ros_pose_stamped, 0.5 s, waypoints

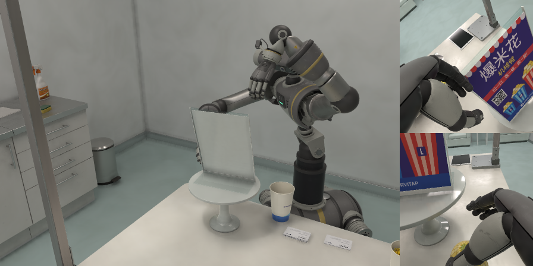R 586 174 198, -35 62 -70, 87 49 0, 81, tips 13 -10 103, 18 89 104, 3 90 105, -11 90 102, -24 88 86. L 482 424 543, -3 -23 -97, -79 -59 16, 28, tips 13 -19 104, 17 -60 105, 4 -60 105, -10 -60 102, -23 -62 92. Camera 919 1627 930, -18 -91 -38, -98 20 -4
right_pose: {position: {x: 0.5863, y: 0.1739, z: 0.1975}, orientation: {x: -0.464, y: -0.798, z: -0.194, w: 0.333}}
right_gripper: {position: 0.0806}
right_thumb: {thumb_x: 0.0126, thumb_y: -0.0104, thumb_z: 0.1033}
right_index: {index_x: 0.0177, index_y: 0.0890, index_z: 0.1043}
right_middle: {middle_x: 0.0033, middle_y: 0.0896, middle_z: 0.1053}
right_ring: {ring_x: -0.0105, ring_y: 0.0899, ring_z: 0.1022}
right_little: {little_x: -0.0237, little_y: 0.0878, little_z: 0.0858}
left_pose: {position: {x: 0.4818, y: 0.4244, z: 0.5425}, orientation: {x: 0.892, y: -0.437, z: 0.039, w: 0.109}}
left_gripper: {position: 0.0281}
left_thumb: {thumb_x: 0.0131, thumb_y: -0.0192, thumb_z: 0.1040}
left_index: {index_x: 0.0172, index_y: -0.0599, index_z: 0.1055}
left_middle: {middle_x: 0.0036, middle_y: -0.0600, middle_z: 0.1051}
left_ring: {ring_x: -0.0104, ring_y: -0.0599, ring_z: 0.1018}
left_little: {little_x: -0.0230, little_y: -0.0616, little_z: 0.0916}

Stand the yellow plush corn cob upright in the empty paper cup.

right_pose: {position: {x: 0.5862, y: 0.1741, z: 0.1639}, orientation: {x: -0.465, y: -0.798, z: -0.194, w: 0.332}}
right_gripper: {position: 0.0777}
right_thumb: {thumb_x: 0.0126, thumb_y: -0.0057, thumb_z: 0.1044}
right_index: {index_x: 0.0177, index_y: 0.0840, index_z: 0.1053}
right_middle: {middle_x: 0.0033, middle_y: 0.0854, middle_z: 0.1052}
right_ring: {ring_x: -0.0105, ring_y: 0.0849, ring_z: 0.1022}
right_little: {little_x: -0.0237, little_y: 0.0848, little_z: 0.0878}
left_pose: {position: {x: 0.4817, y: 0.4246, z: 0.5424}, orientation: {x: 0.891, y: -0.438, z: 0.035, w: 0.117}}
left_gripper: {position: 0.0283}
left_thumb: {thumb_x: 0.0131, thumb_y: -0.0193, thumb_z: 0.1040}
left_index: {index_x: 0.0175, index_y: -0.0597, index_z: 0.1052}
left_ring: {ring_x: -0.0104, ring_y: -0.0591, ring_z: 0.1018}
left_little: {little_x: -0.0226, little_y: -0.0620, little_z: 0.0912}
